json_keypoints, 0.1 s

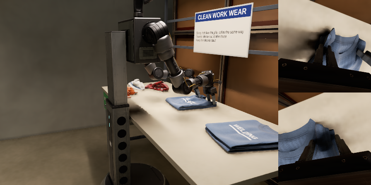R 580 -128 858, 25 -2 -97, -8 -100 0, 56. L 598 59 852, 21 -40 -89, -7 -91 40, 9. Base. Camera -482 -1445 1340, 33 91 -24, 94 -35 -1
{"right": {"points": [550.6, -125.7, 974.2, 583.3, -89.8, 858.1, 577.4, -165.4, 857.9]}, "left": {"points": [571.9, 107.1, 958.4, 596.7, 45.1, 857.6, 598.7, 72.0, 845.8]}, "base": [0.0, 0.0, 0.000]}

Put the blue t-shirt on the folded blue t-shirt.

{"right": {"points": [550.6, -118.7, 978.1, 583.2, -83.1, 861.9, 577.2, -158.7, 861.8]}, "left": {"points": [572.0, 107.3, 957.9, 596.8, 47.1, 856.3, 598.6, 70.0, 846.3]}, "base": [0.1, 0.0, 0.000]}
